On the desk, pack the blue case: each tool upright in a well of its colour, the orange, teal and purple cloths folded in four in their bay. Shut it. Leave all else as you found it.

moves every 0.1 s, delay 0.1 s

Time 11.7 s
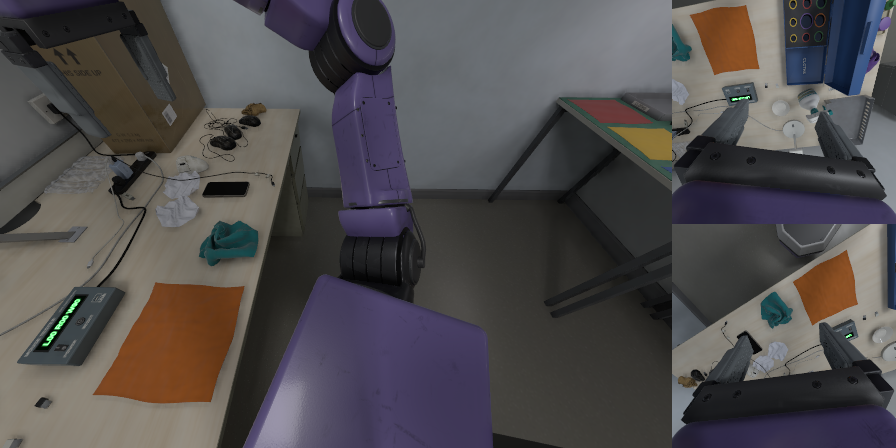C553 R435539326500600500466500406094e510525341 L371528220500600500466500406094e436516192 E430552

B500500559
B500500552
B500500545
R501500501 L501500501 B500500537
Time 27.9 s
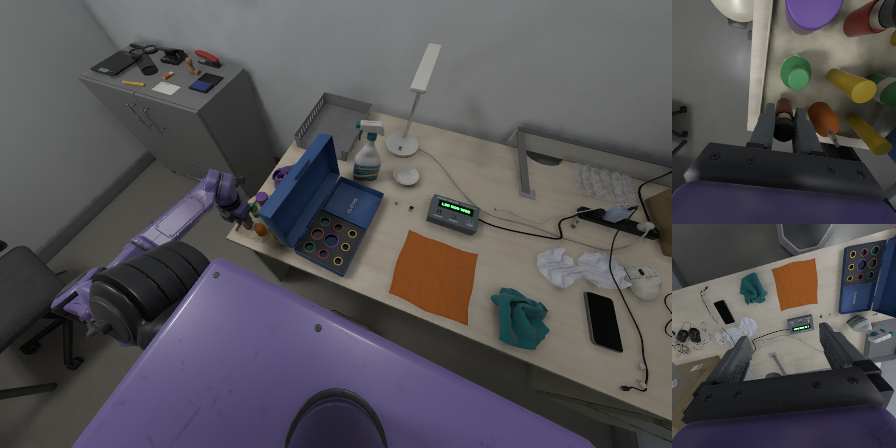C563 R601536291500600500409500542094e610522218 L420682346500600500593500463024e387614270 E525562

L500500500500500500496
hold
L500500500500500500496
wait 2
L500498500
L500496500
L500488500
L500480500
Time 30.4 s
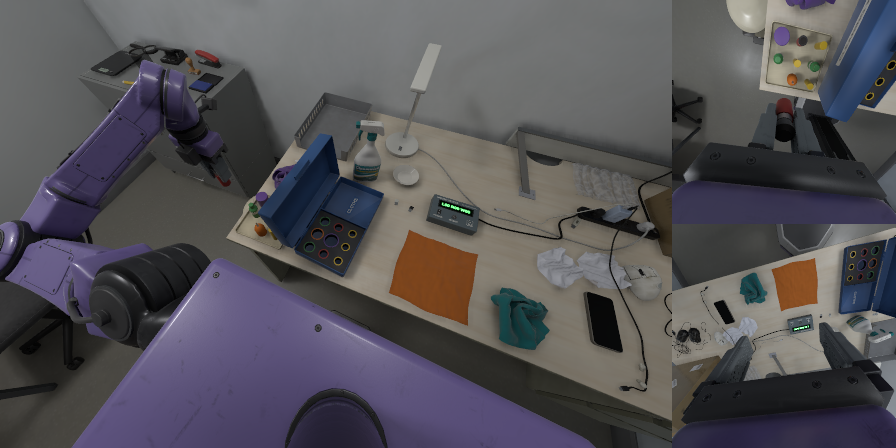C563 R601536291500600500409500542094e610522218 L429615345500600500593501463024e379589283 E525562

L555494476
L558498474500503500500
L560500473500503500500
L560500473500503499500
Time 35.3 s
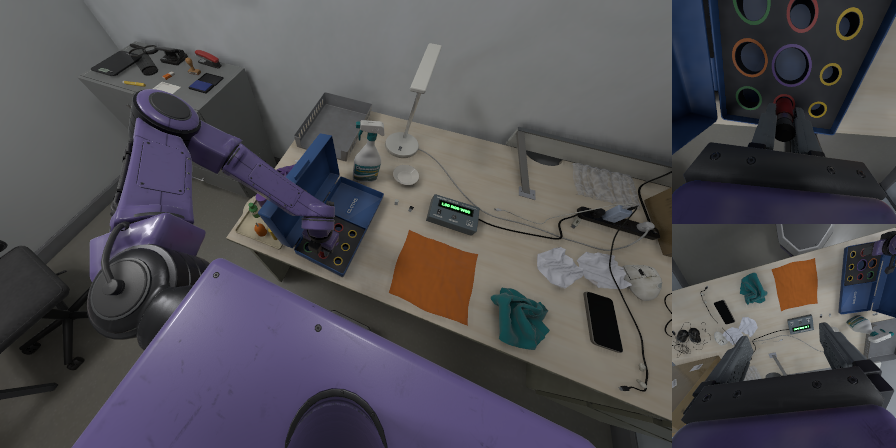C563 R601536291500600500409500542094e610522218 L491677317500600500588500453024e427570334 E525562

L500513500
hold
L500505500
hold
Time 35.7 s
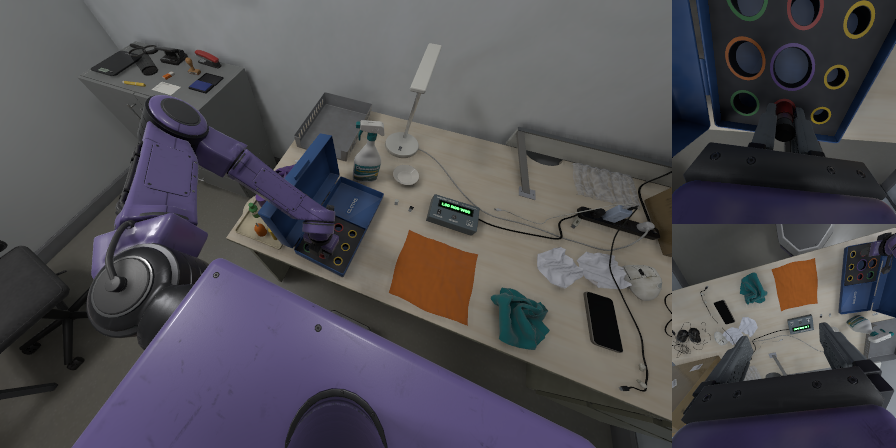C563 R601536291500600500409500542094e610522218 L491681317500600500588500453024e429572334 E525562

hold
hold
L500500500500500500512
hold
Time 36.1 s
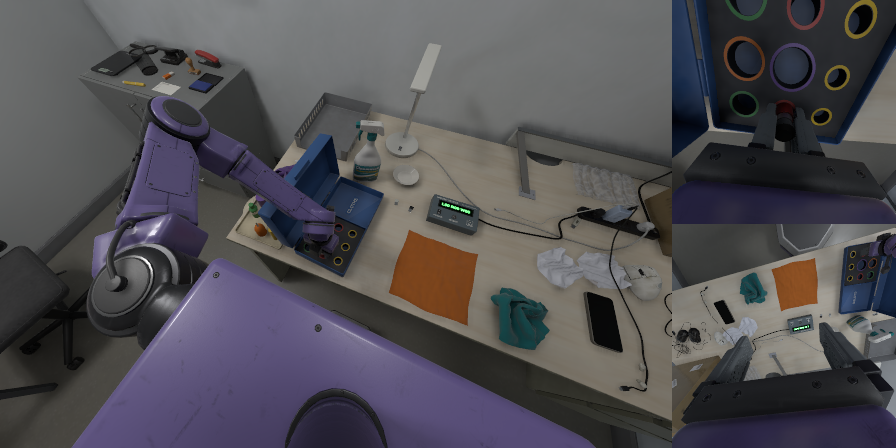C563 R601536291500600500409500542094e610522218 L491682317500600500588500453024e429573335 E525562

hold
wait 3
L500498500
L500495500
L500487500
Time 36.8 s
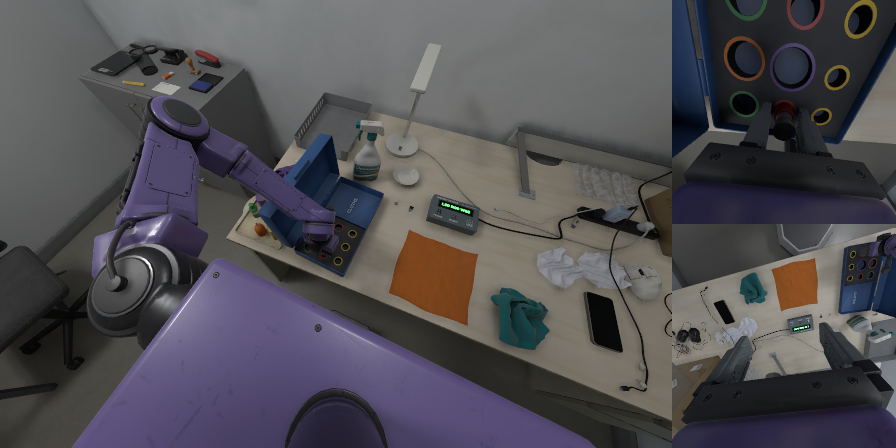C563 R601536291500600500409500542094e610522218 L491681317500600500588500453036e429573335 E525562

L500478500
L500466500
L500457500
L500448500
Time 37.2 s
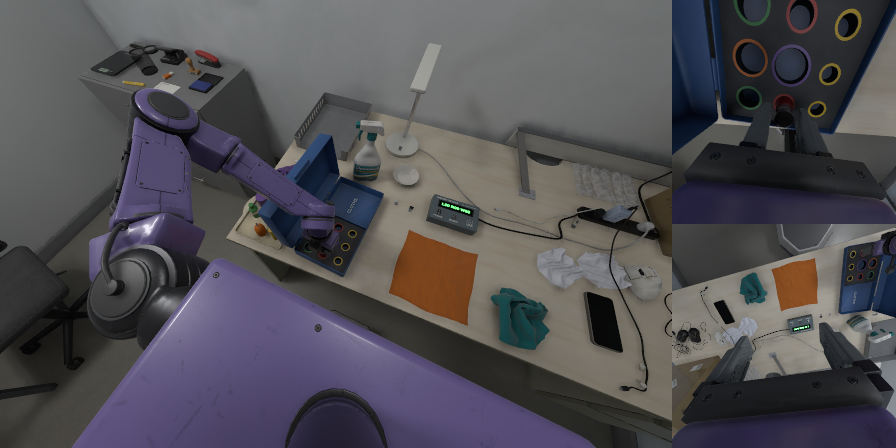C563 R601536291500600500409500542094e610522218 L491674317500600500588500453036e426569334 E525562

L500443499
L500439499
L499436499
L498434501
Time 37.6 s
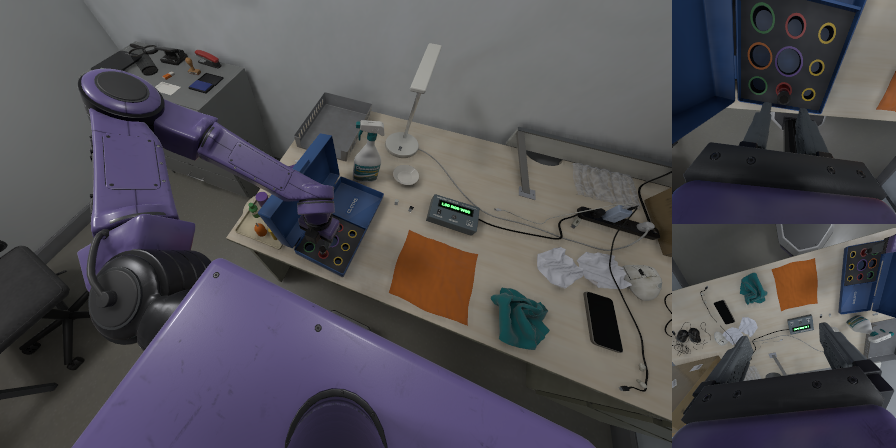C563 R601536291500600500409500542094e610522218 L491655317500600500589500453036e420560330 E525562

L496433502499499501500
L492434506498499501500
L487437510497498502500
L479444515497498502500
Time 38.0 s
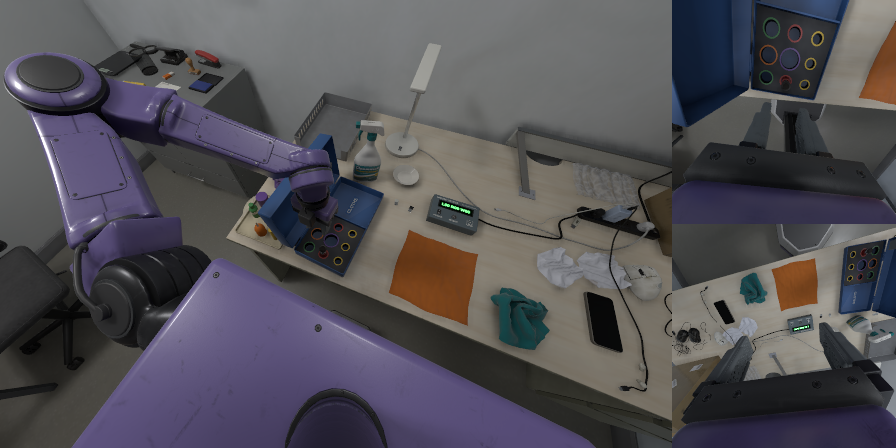C563 R601536291500600500409500542094e610522218 L489634318500600499589500454036e411551324 E525562

L471453519496498502500
L461468524496498502500
L452482529496498502503
L446493533496498502500
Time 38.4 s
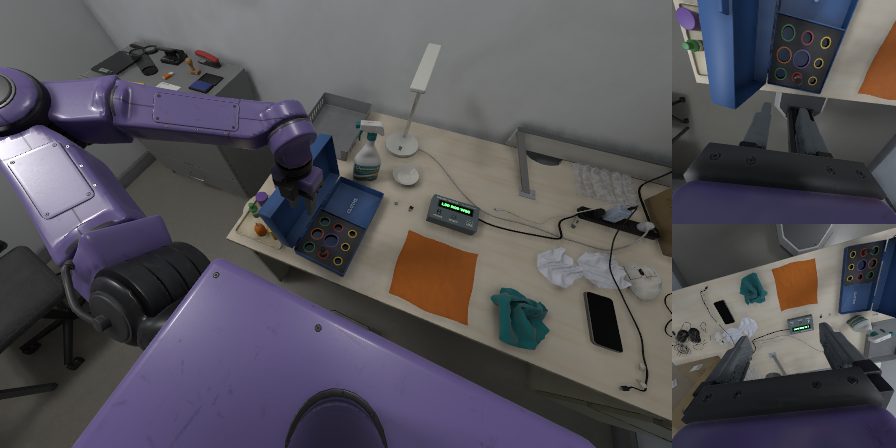C563 R601536291500600500409500542094e610522218 L479619325498600496590500456036e400551315 E525562

L442499534496498502504
L441502535496498503500
L441503534496498503500
L441504534497498503500
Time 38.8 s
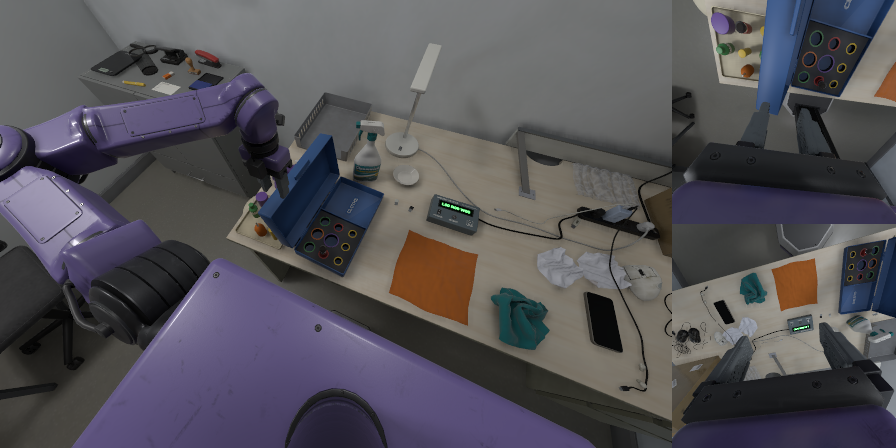C563 R601536291500600500409500542094e610522218 L462618336497600491591499458040e388564306 E525562

L440504534497498503503e488536482
L439504535497498503500
L439505534496498503500
L443508533496498503500
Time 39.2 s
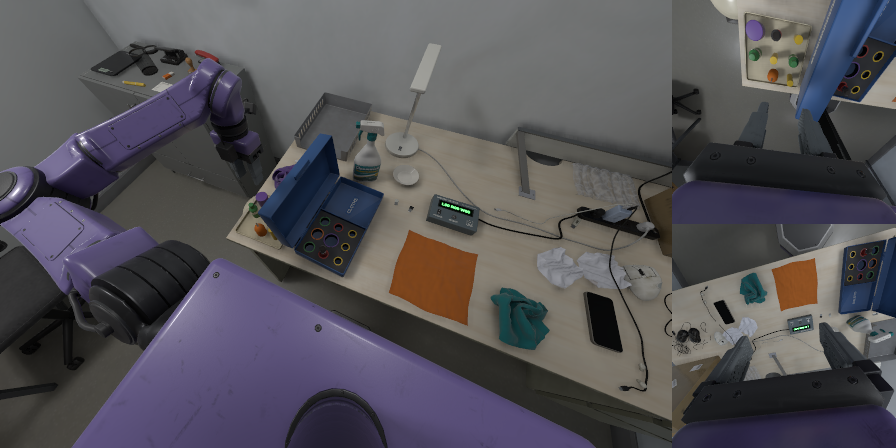C563 R601536291500600500409500542094e610522218 L443619347496599488592499460043e384577299 E525562

L449514530
L461527523498498502500
L473541516
L484554510
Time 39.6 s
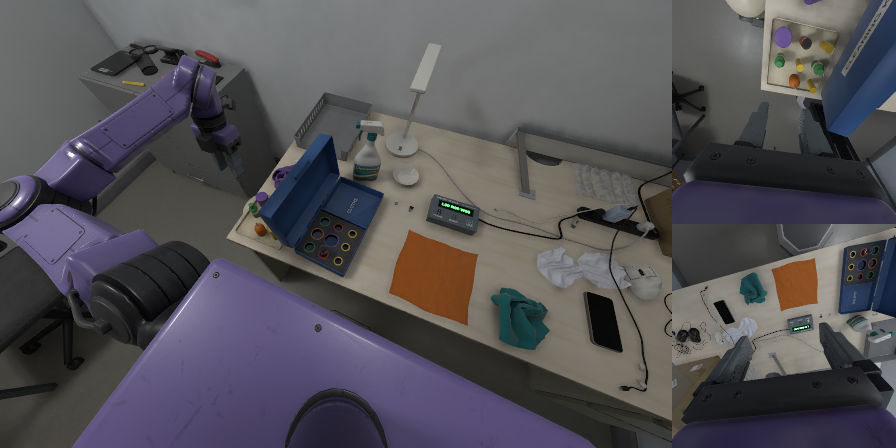C563 R601536291500600500409500542094e610522218 L428624356495599484592499462043e383580297 E525562

L492562506
L498566503500499501500
L500568502
L500566501
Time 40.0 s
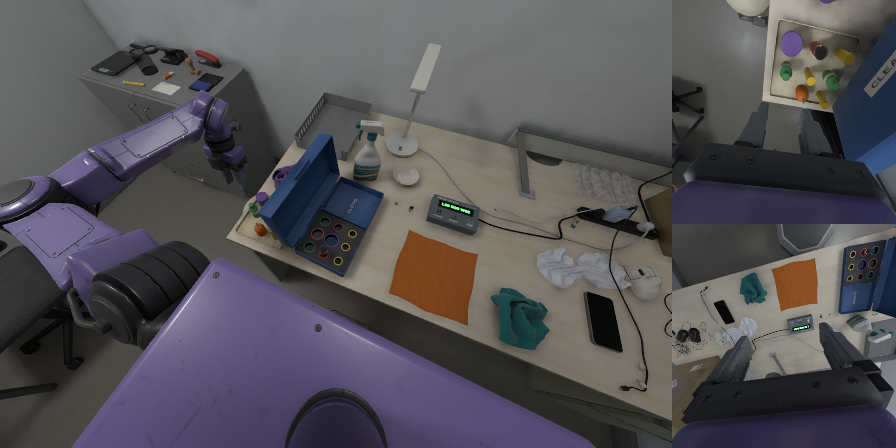C563 R601536291500600500409500542094e610522218 L425644358494598483593500462043e383580297 E525562

L499564501
L499559501
L499554501
L500548501
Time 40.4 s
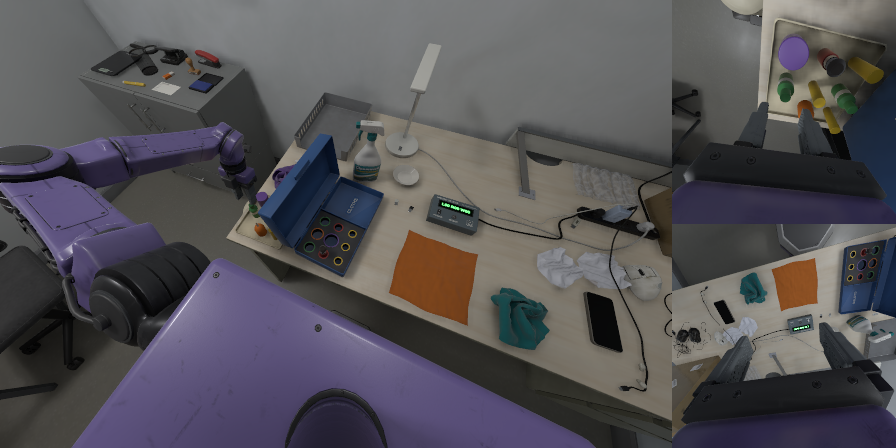C563 R601536291500600500409500542094e610522218 L425664358493598483593500463043e387571305 E525562

L501543501
L501536500
L501529500
L500519500
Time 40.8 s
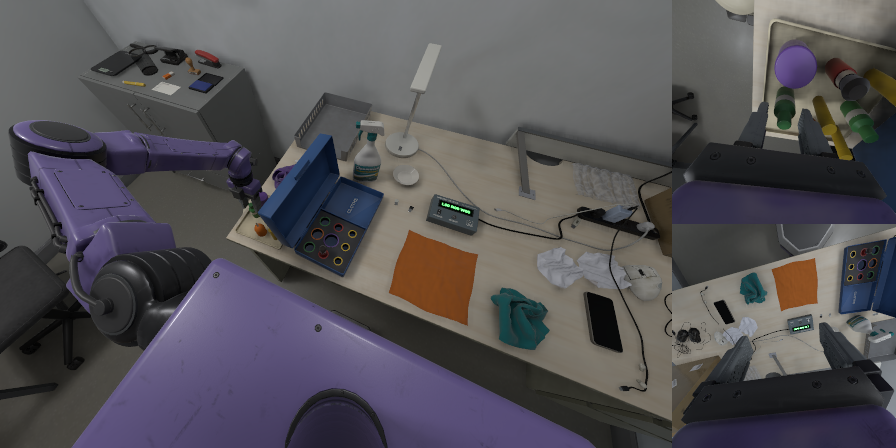C563 R601536291500600500409500542094e610522218 L425678358493598483593500463043e395568314 E525562

L500511500
hold
hold
hold
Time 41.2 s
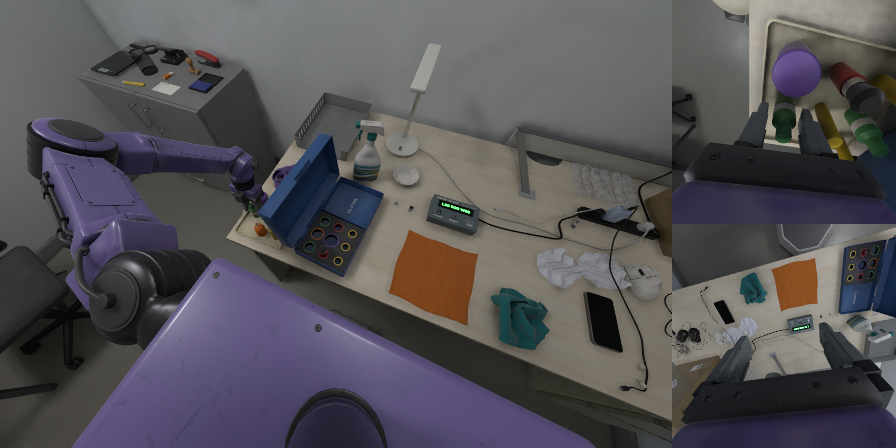C563 R601536291500600500409500542094e610522218 L425682359493598483593500463043e397569316 E525562

hold
L500500500500500500496
hold
hold
L500500500500500500496
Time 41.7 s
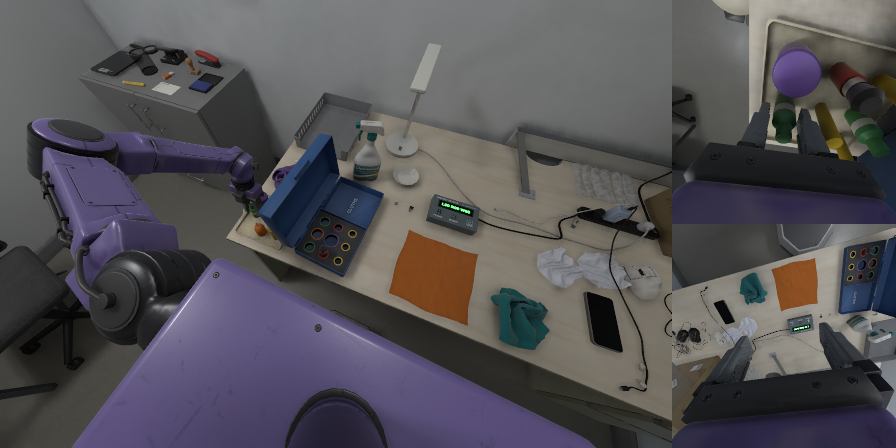C563 R601536291500600500409500542094e610522218 L425682359494598484593500463039e397569316 E525562

hold
L500500500500500500496
hold
L500500500500500500496
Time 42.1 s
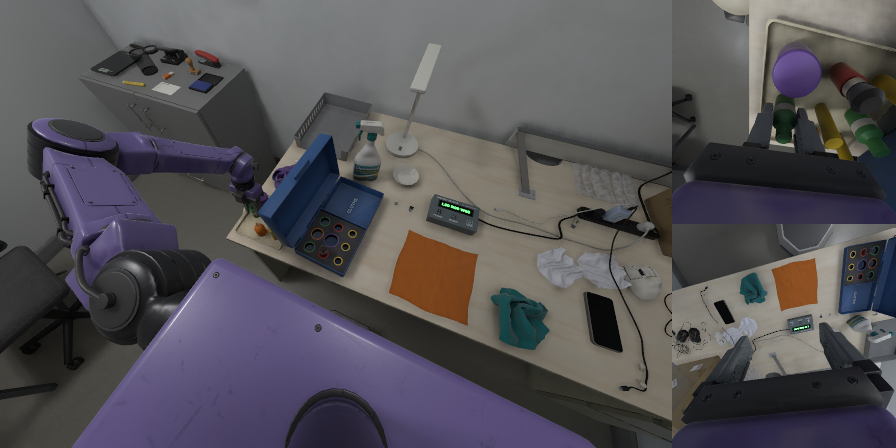C563 R601536291500600500409500542094e610522218 L425682359494598484593500463031e397569317 E525562

hold
L500500500500500500496
hold
L500500500500500500496
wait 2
L500498500
L500496500
L500488500
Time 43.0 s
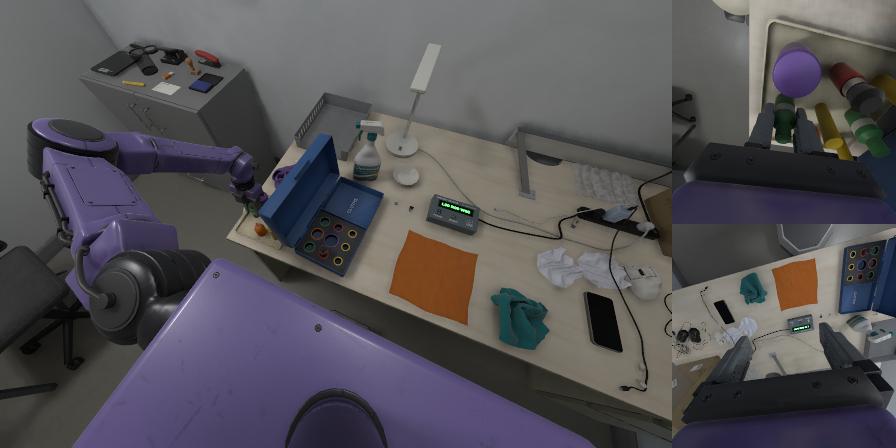C563 R601536291500600500409500542094e610522218 L425682359494598484593500463029e397569317 E525562

L500478499
L500466500
L500456499
L500448500
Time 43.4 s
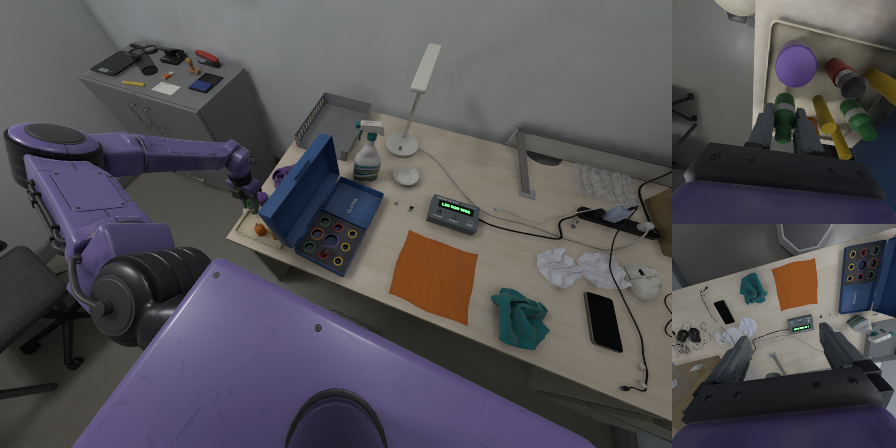C563 R601536291500600500409500542094e610522218 L425674359494599484593500463029e394568313 E525562

L501443499
L501439499e478539466
L502436499e485541472
L501434498500501500500e491528480
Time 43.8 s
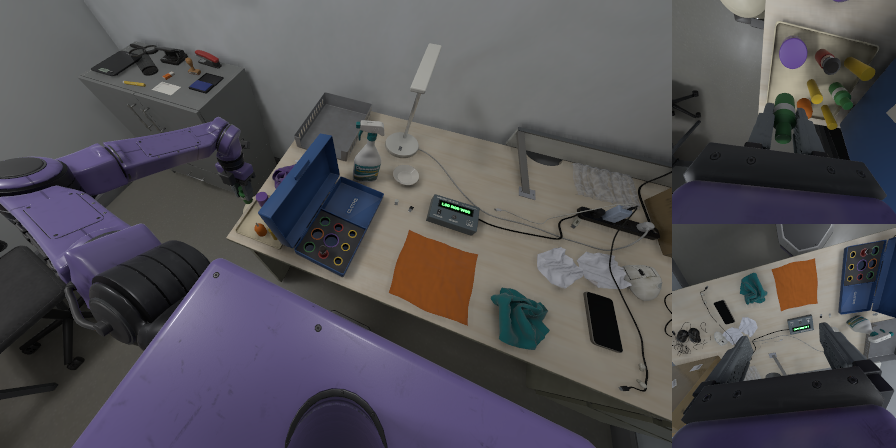C563 R601536291500600500409500542094e610522218 L425656359494599484593500463029e385574302 E525562

L501433497500503501500e496512490
L503434494499508501500e498500496
L506436492499513501500e499493500
L510438489499518500500
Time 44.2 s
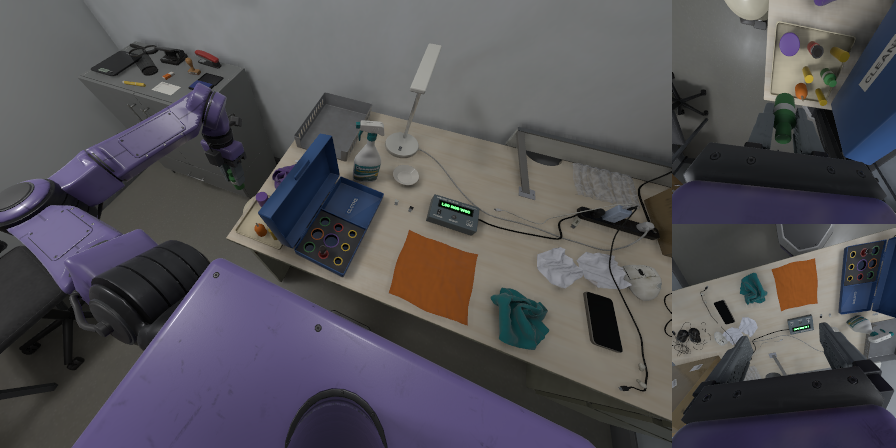C563 R601536291500600500409500542094e610522218 L426634358493599485591500458029e383582297 E525562

L513442487499521500500
L518451485499523500500
L522461483499524500500
L528475480500524500500
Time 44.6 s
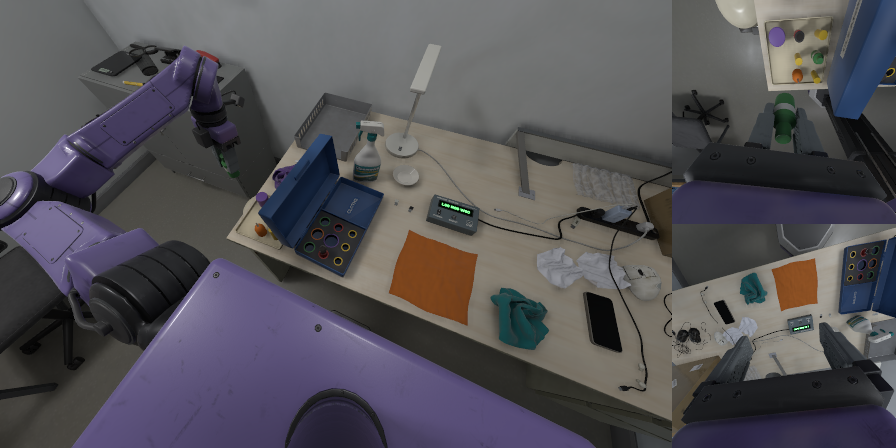C563 R601536291500600500409500542094e611522218 L431617354490599487579500438029e383578298 E525562

L533487479500524500500
L537496477500524500500
L538500476499524500500
L539501476499524500500
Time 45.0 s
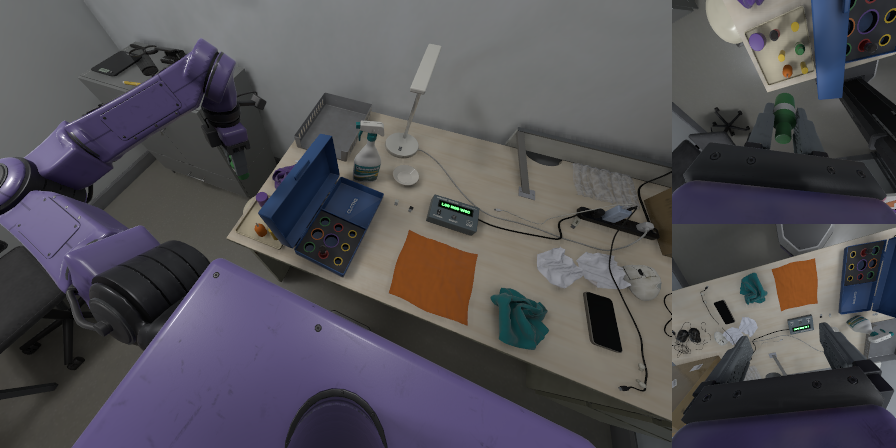C563 R601536291500600500409500542094e611522218 L441612347486598490559500419029e384574300 E525562

L539502476500524500500
L540502475500524499500
L540502475500524499500
L540502475500524499500
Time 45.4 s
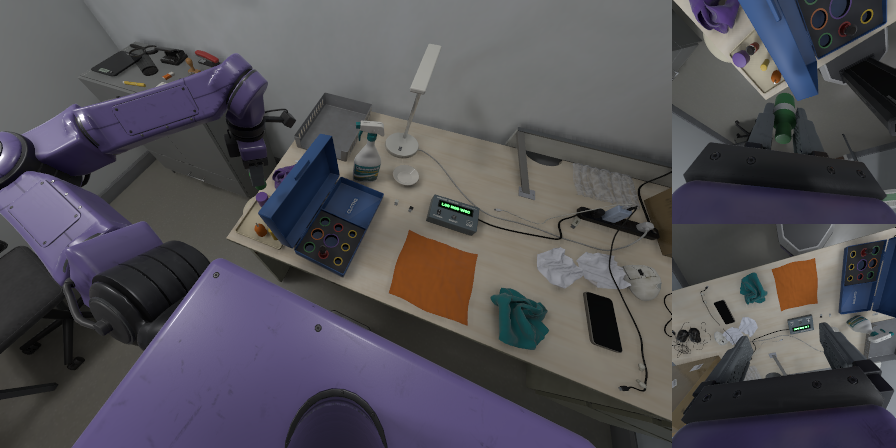C563 R601536291500600500409500542094e610522218 L454613339483598494535501406029e387566305 E525562

L540502476499524499500
L540502476499524499500
L540503476499524499500
L540504476500524499500
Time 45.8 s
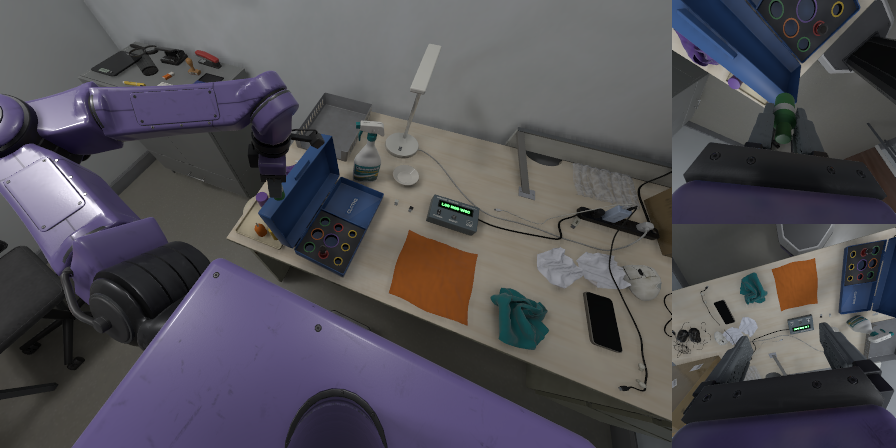C563 R601536291500600500409500542094e611522218 L466613332482598499508500400029e394557311 E525562

L538506477500524499500
L532515480500523499500
L524526485499522499500
L514541491499520499500
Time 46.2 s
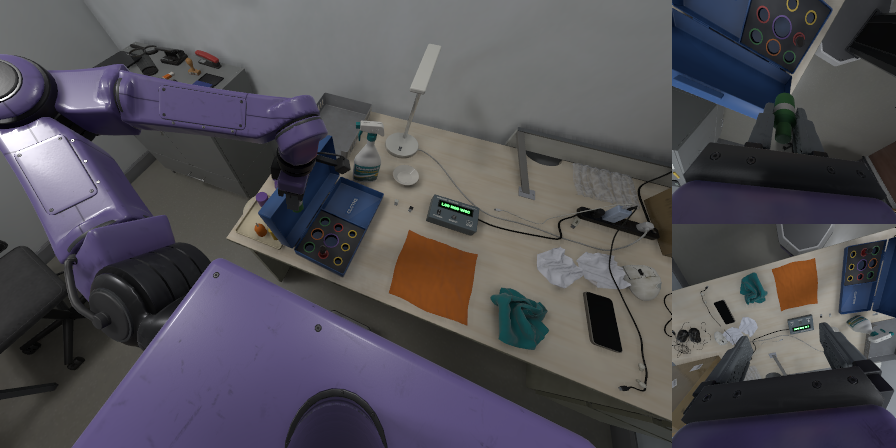C563 R601536291500600500409500542094e610522218 L478616324482598504482500402029e404549318 E525562

L505554496499518499500
L499562499500516499500
L496566500500515499500
L495567501500512499500
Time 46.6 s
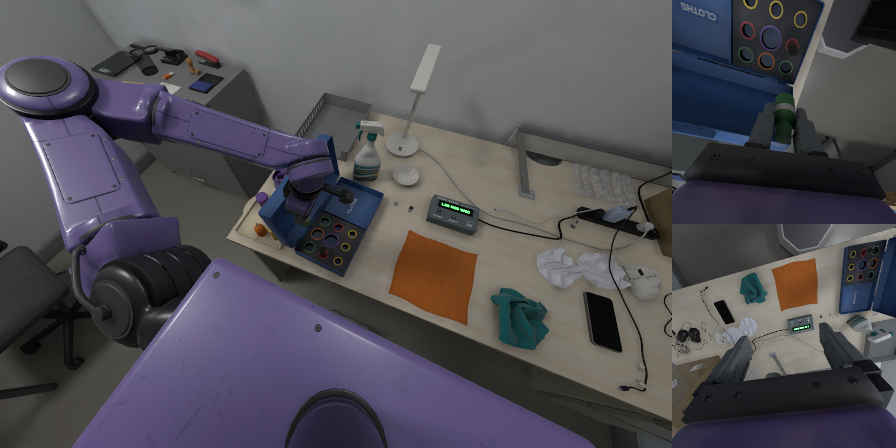C563 R601536291500600500409500542094e611522218 L480633323483598506462500407029e409552322 E525562

L495567501500508499500
L495564502e513527513
L496561502e515527513
L497556501e515526512
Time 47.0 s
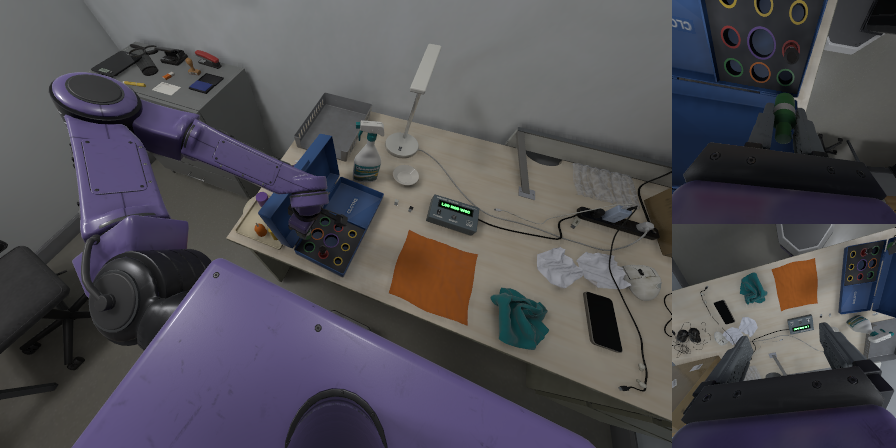C563 R601536291500600500409500542094e610522218 L478654324484598508454499411029e413559327 E525562

L498550500e514525510
L499541500
L499532500
L499521500
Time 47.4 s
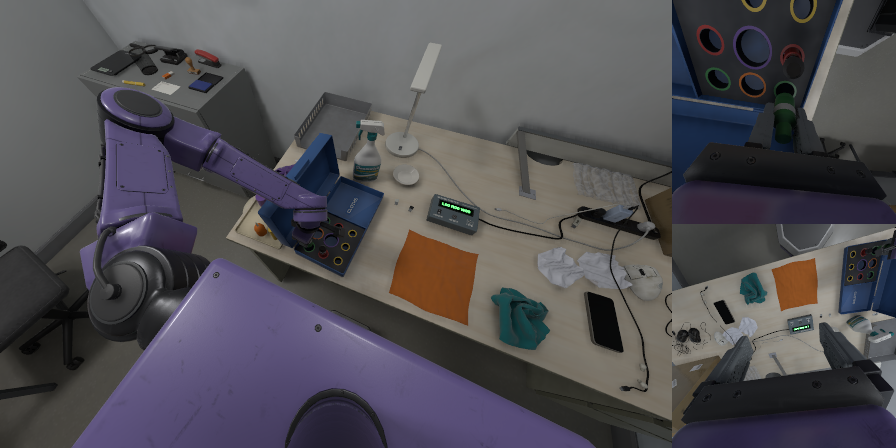C563 R601536291500600500409500543094e610521218 L478670324484598508454500411029e418566330 E525562

L500512500
L500505500
hold
hold
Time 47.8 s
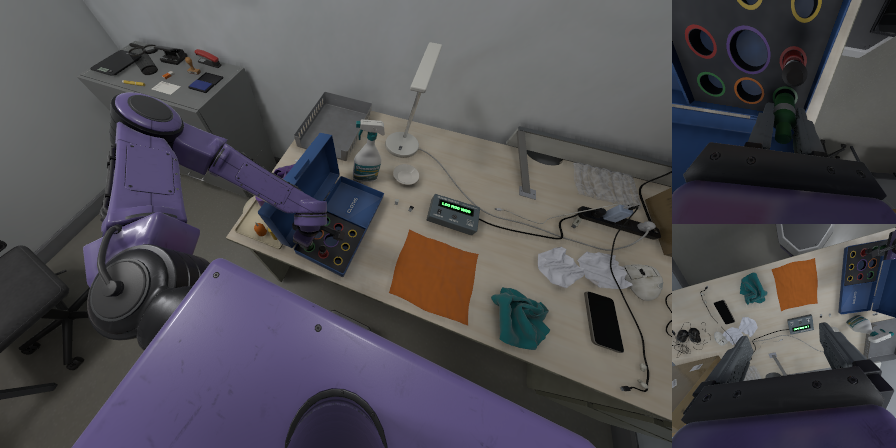C563 R601535291500600500409500542094e610521218 L478674324485599508454500411029e420569331 E525562

hold
L500501500
hold
L500504500
L500507500
L500512500
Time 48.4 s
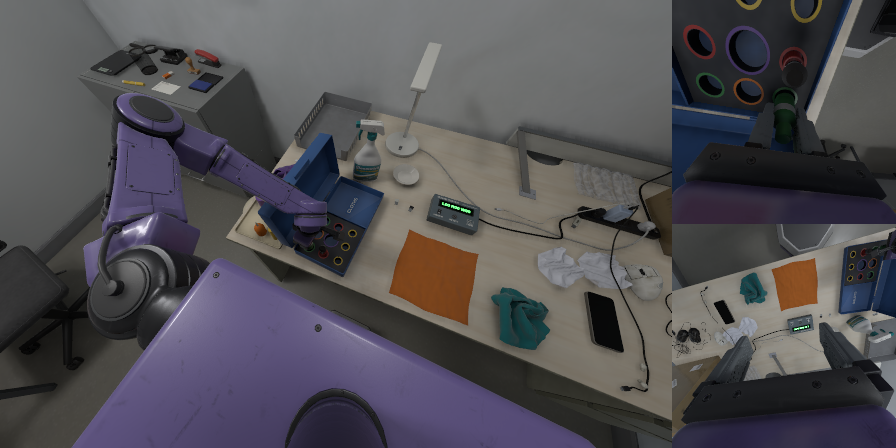C563 R601535291500600500409500542094e610521218 L478675324485599508454500411029e420569332 E525562

L500515500
L500515500
L500513500
L500509500
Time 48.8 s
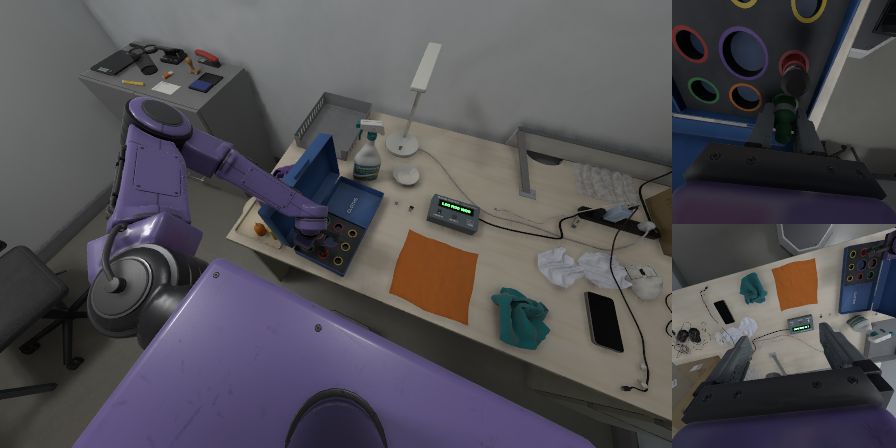C563 R601535291500600500409500542094e610521218 L478679324485599508454500411029e422572332 E525562

hold
L500502499
hold
hold
L500500500
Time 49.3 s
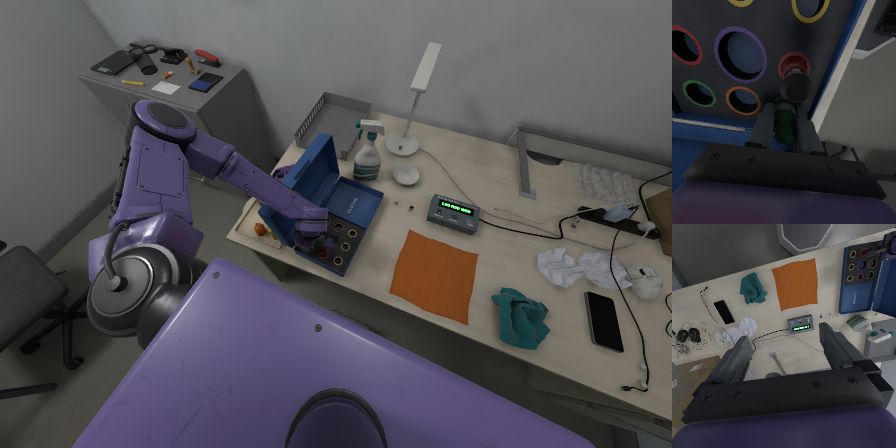C563 R601535291500600500409500542094e610521218 L478681324485599508454500411029e423573333 E525562

hold
hold
L500500500500500500510
hold
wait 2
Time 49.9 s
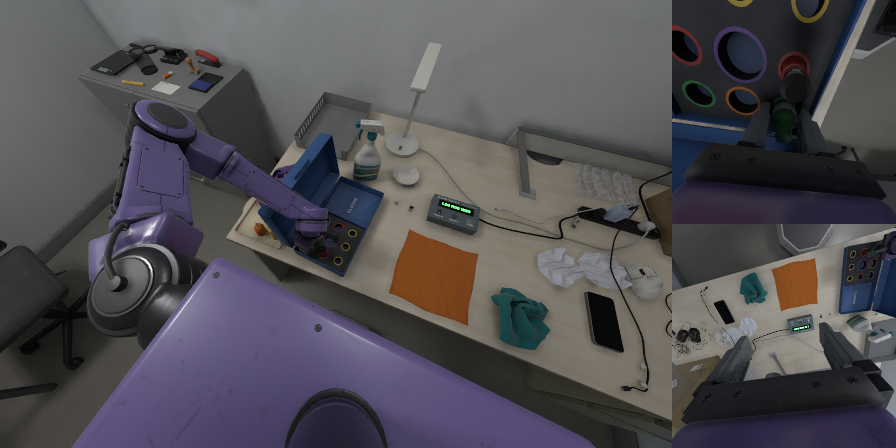C563 R601535291500600500409500542094e610521218 L478681324485599508454500411039e423573333 E525562

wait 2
L500498500
L500496500
L500488500
L500479500
L500467500
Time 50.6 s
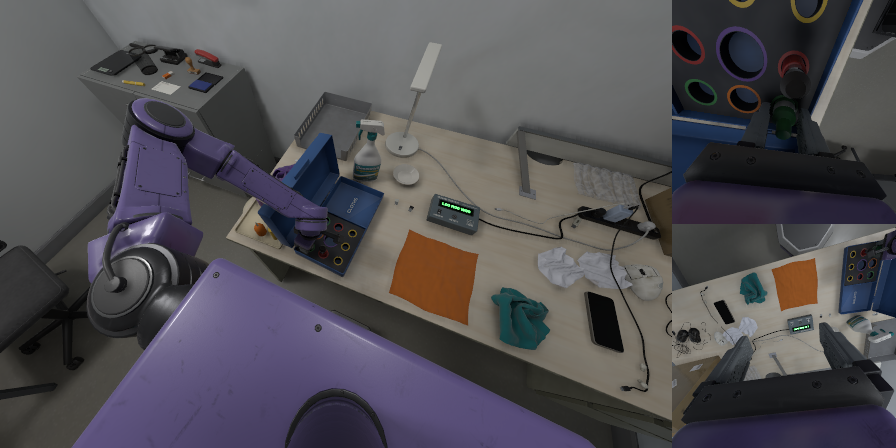C563 R601535291500600500409500542094e610521218 L478679324485599508454500411039e422572333 E525562

L500458499
L501450499
L501445499
L503440498
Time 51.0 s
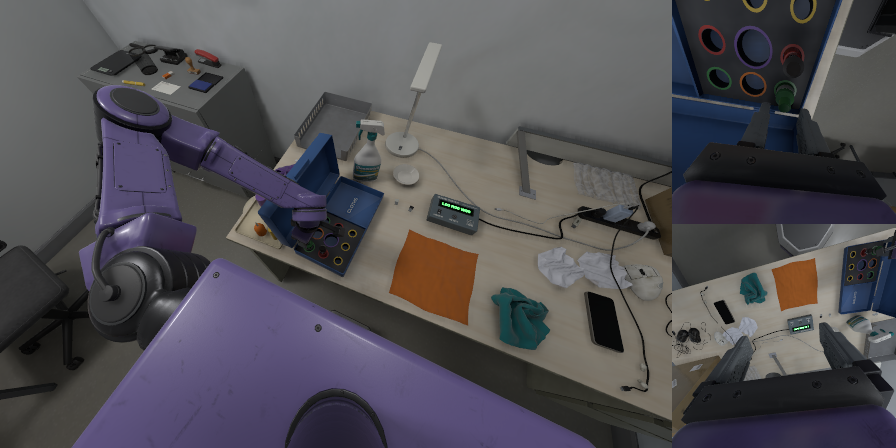C563 R601535291500600500409500542094e610521218 L478665324485599508454500411039e418565330 E525562

L504438498e481476486
L504437498500499501500
L503439499500497501500
L502446501500493500500
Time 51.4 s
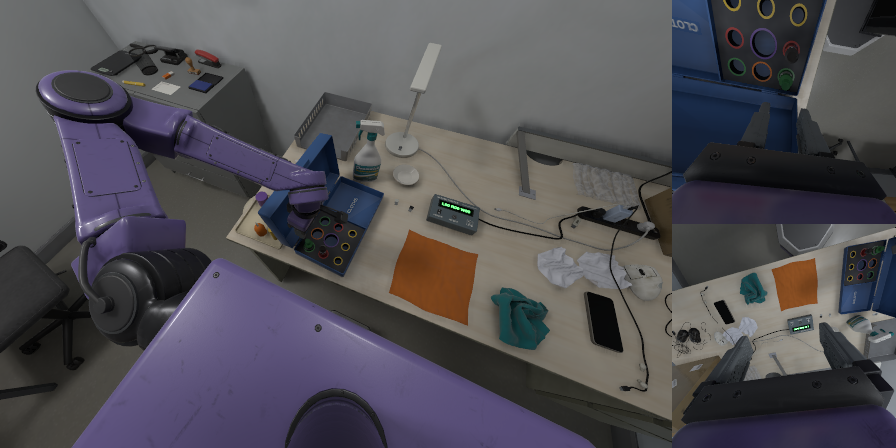C563 R601536291500600500409500543094e610522218 L479646323485599508454500411039e412558326 E525562

L501454503499488499500
L499463506499483499500
L498469508499480499500
L497473510499477499500
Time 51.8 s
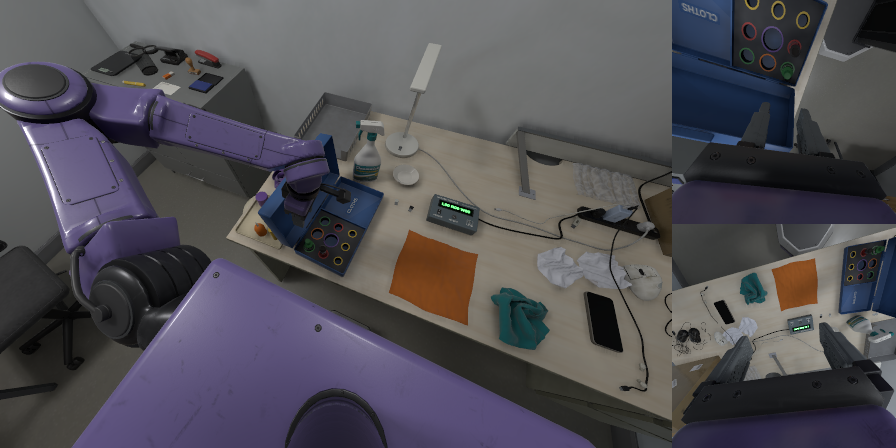C563 R601536291500600500409500542094e610522218 L479631324485599506467500406039e407553322 E525562

L497474511500476499500
L496475511500476499500
L495477511500476498500
L491480513500476498500
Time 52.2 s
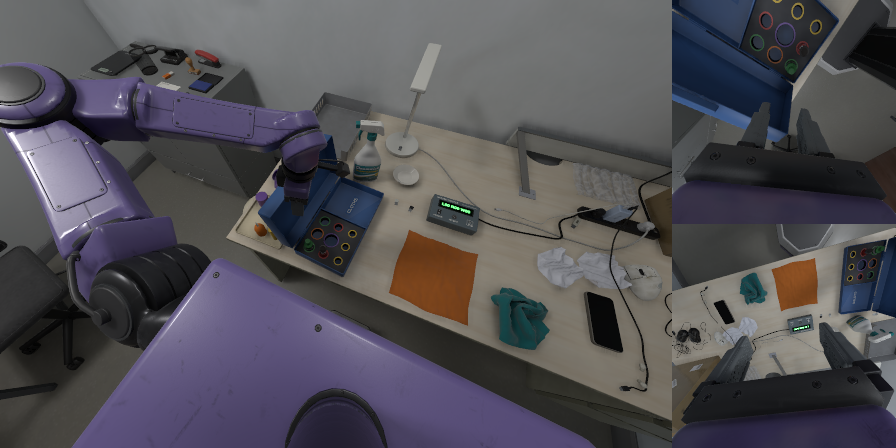C563 R601536291500600500409500542094e610522218 L478623328486599501493500400039e404552319 E525562

L487485515500476498503
L481491518501476499500
L476496520501477499500
L473499522502476499500
